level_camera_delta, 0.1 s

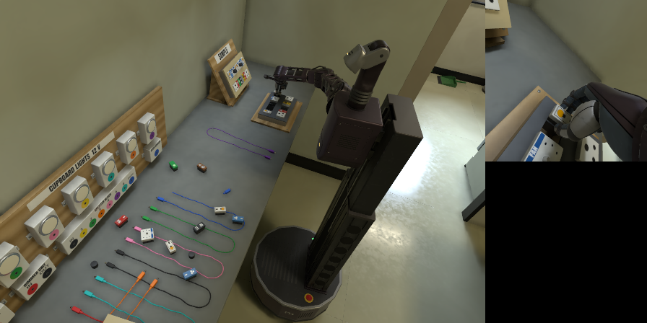R 306 959 1593, 1 100 0, 36 0 93, 21, tips 12 24 105, 20 57 106, 5 57 105, -9 36 47, -18 35 43. Base. Camera 1026, 7 70 71, 99 -10 0

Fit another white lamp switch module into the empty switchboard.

R500489500500500500508t500496500i500504500m500504500r500500500l500500500
